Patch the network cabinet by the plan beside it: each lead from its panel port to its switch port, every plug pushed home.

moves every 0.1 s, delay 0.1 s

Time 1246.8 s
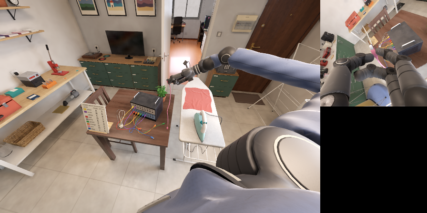C543 R515605421419556514551559562000t500490667i515514677m485475619e666556334

hold
hold
hold
hold
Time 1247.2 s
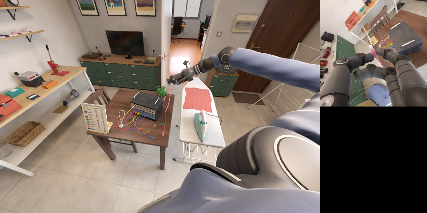C543 R515605421419556514551559562000t500490667i515514677m485475619e666556335

hold
hold
hold
hold
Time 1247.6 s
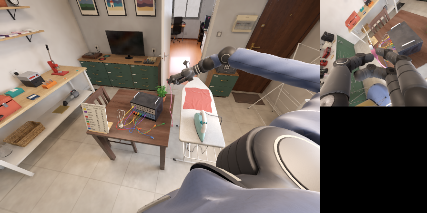C543 R515605421419556514551559562000t500490667i515514677m485475619e666556335

hold
hold
hold
hold
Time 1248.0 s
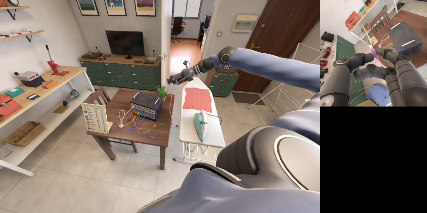C543 R515605421419556514551559562000t500490667i515514677m485475619e666556335

hold
hold
hold
hold
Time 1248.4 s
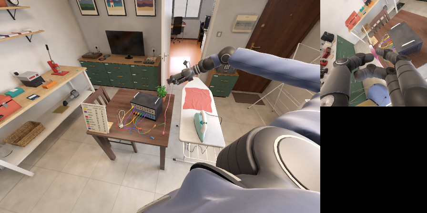C543 R515605421419556514551559562000t500490667i515514677m485475619e666556335

hold
hold
hold
R499499498
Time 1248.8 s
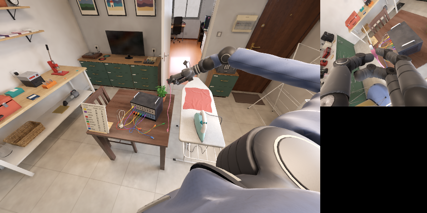C543 R515605421419556514551559562000t500490667i515514677m485475619e666556335

hold
hold
hold
hold
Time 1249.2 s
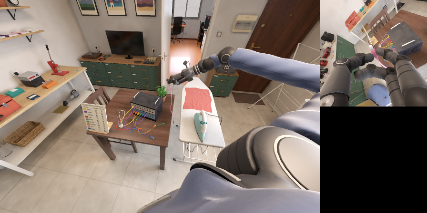C543 R514605421419556514551559562000t500490667i515514677m485475619e666556335

hold
hold
hold
hold
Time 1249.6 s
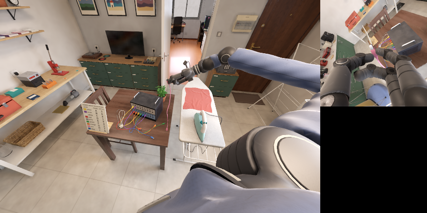C543 R514605421419556514551559562000t500490667i515514677m485475619e666556335

hold
hold
hold
R501499503
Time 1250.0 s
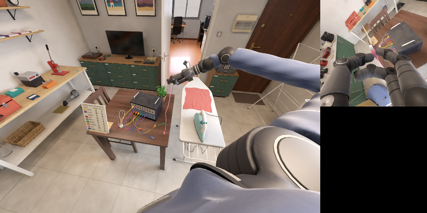C543 R514605421419556514551559562000t500490667i515514677m485475619e666556335

R502500509
R504501518
R506504526
R508512531
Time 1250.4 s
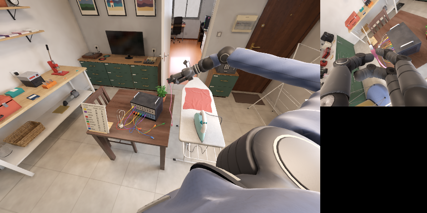C543 R516606427419556514551559562000t500490667i515514677m485475619e664556338

R507521529
R501529512500501499500
R493532491501502498500
R485528474501502496500
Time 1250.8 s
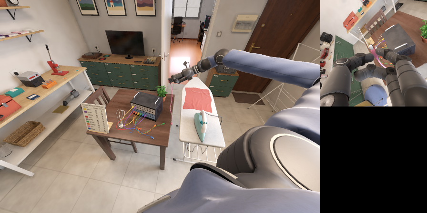C543 R518617436419557513552559562000t500490667i515514677m485475619e662555341

R479522467502502495500
R472520468502502495500
R468521471501501494500
R466521476501501494500
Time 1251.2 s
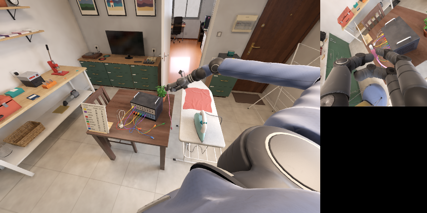C543 R508627424423562517557554562000t500490667i515514677m485475619e659555346

R466522480501501494500
R464522482501500494500
R463522483501499494500
R463522486502500493500
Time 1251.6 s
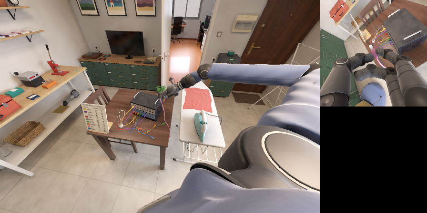C543 R494637416429568518562548562000t500490667i515514677m485475619e650556358

R463523488502500493500
R462524489502499493500
R462524491502499493500
R462524492502499494500e455490537
